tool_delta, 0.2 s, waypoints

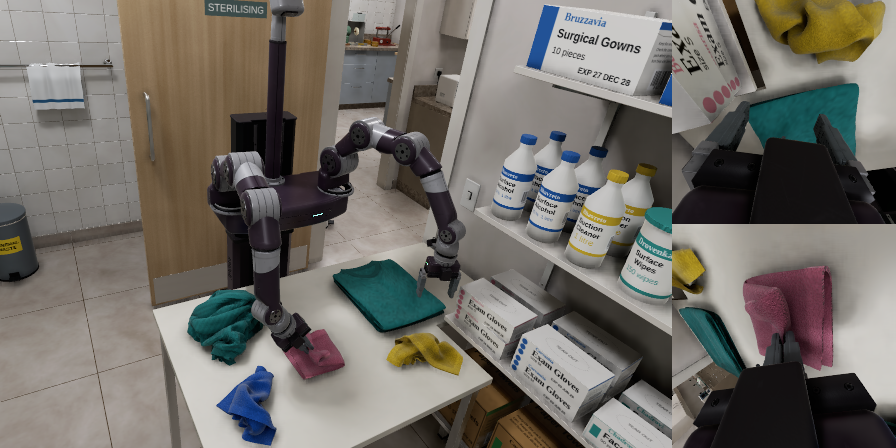R 16 970 1001, 50 81 31, -70 59 -41, 7. L 407 864 1175, -1 100 1, -100 -1 -10, 94. Base. Camera 1815, 5 48 87, 99 -10 0

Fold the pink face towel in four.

R500498498500500501540 L500500500 B500500500
